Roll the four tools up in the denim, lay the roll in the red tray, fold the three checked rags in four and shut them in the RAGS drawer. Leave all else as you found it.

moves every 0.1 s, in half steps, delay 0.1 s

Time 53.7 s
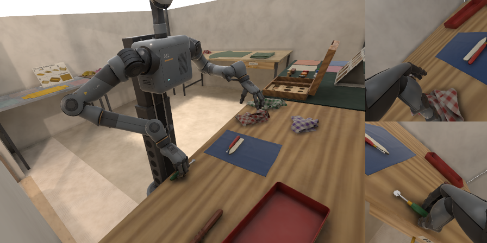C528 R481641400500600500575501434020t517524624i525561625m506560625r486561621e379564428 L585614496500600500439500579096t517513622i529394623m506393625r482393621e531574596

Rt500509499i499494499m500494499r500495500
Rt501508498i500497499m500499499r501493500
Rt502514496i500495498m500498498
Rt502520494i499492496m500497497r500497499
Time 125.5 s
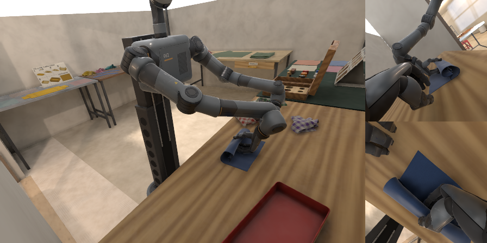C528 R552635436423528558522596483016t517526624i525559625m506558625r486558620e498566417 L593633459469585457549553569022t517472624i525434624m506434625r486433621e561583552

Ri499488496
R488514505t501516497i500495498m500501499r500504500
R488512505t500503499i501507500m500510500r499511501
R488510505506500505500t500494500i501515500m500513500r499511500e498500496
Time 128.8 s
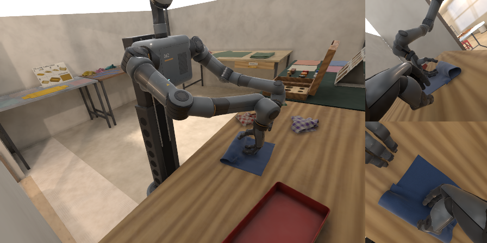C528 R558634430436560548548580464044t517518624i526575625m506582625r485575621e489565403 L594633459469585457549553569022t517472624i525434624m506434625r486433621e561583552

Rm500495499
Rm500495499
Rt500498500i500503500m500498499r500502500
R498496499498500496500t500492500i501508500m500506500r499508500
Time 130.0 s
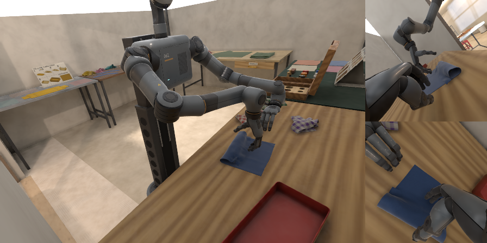C528 R558626430451579537563561452085t517496624i528597625m506598625r483597621e479562394 L593633459469585457549553569022t517472624i525434624m506434625r486433621e561583552

R492500504486498480500
R489500504486498480500
R489500504486498480500
R489502507486498480500
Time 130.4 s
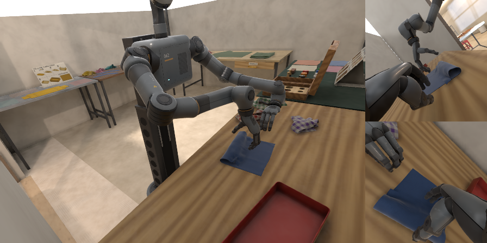C528 R557626430464589527572545447085t517496624i528597625m506598625r483597621e474562391 L594633459469585457549553569022t517472624i525434624m506434625r486433621e561583552

R489502507487498481500
R488502505487500481500
R488502505486500480500
R488502508486498480500
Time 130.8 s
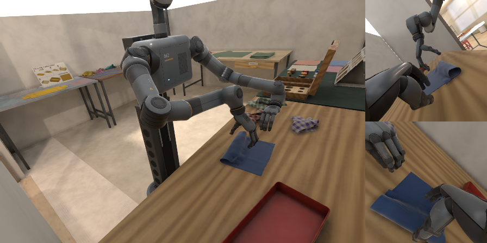C528 R555626431478596516578528444085t517496624i528597625m506598625r483597621e468564389 L594633459469585457549553569022t517472624i525434624m506434625r486433621e561583552

R489502507486498480500
R489504507486498480500e484504497
R489504507486500480500
R490508505486500480500
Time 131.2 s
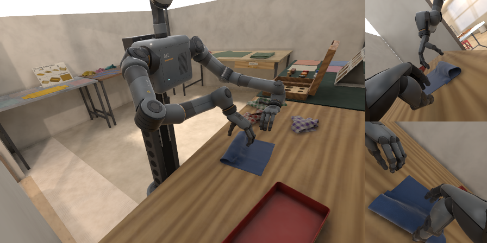C528 R553626432493600505581509443085t517496624i528597625m506598625r483597621e464566389 L594633459469585457549553569022t517472624i525434624m506434625r486433621e561583552

R489516507484500479500
R491526508486500480500
R494534508489500483500
R497536503
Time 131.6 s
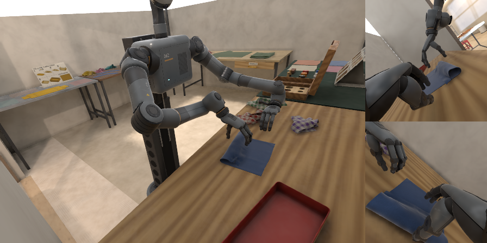C528 R552629433508599494581490443085t517496624i528597625m506598625r483597621e460570390 L594633459469585457549553569022t517472624i525434624m506434625r486433621e561583552

R497534500
R500532500
R500532500e502506504
R500526500e503502503
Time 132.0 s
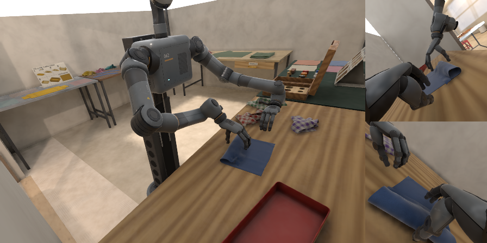C528 R551636433512599491581485443085t517496624i528597625m506598625r483597621e459573392 L594633459469585457549553569022t517472624i525434624m506434625r486433621e561583552

R500518500
hold
hold
R500504500498500499500t500501500i500499500m500499500r500498500
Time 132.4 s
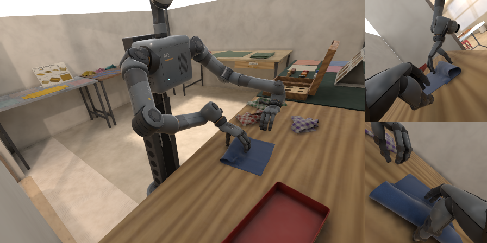C528 R551640433512599491581485443085t517497624i528597625m506598625r483597621e460574393 L594633459469585457549553569022t517472624i525434624m506434625r486433621e561583552

Rt500504500i500496500m500495500r500495500
hold
Rt500505500i500496500m500495500r500495500
Rt500505500i500497500m500495500r500495500
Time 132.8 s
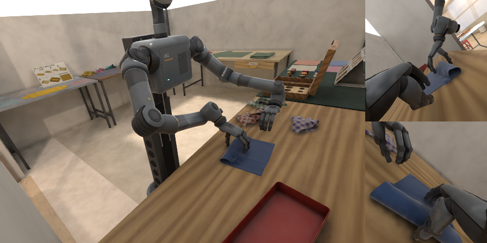C528 R551640433512599491581485443079t517498623i528594625m506593625r483593621e460574393 L593633459469585457549553569022t517472624i525434624m506434625r486433621e561583552

Rt500506500i500496500m500495500r500495500
Rt500506500m500495500r500495500
Rt500506500i500496500m500495500r500495500
Rt500506500i500497500m500495500r500495500
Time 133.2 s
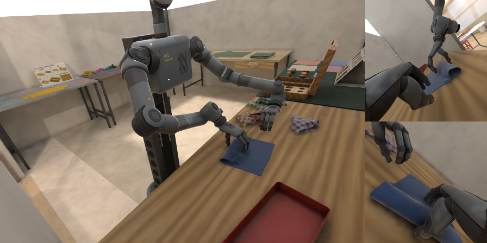C528 R551640433512599491581485443069t517503623i527589625m506587625r484586621e460574393 L594633459469585457549553569022t517472624i525434624m506434625r486433621e561583552

Rt500506501i500496500m500495500r500495500
Rt500506501i500496500m500495500r500495500
Rt500505500i500496500m500495500r500495500
Ri500496500m500495500r500495500
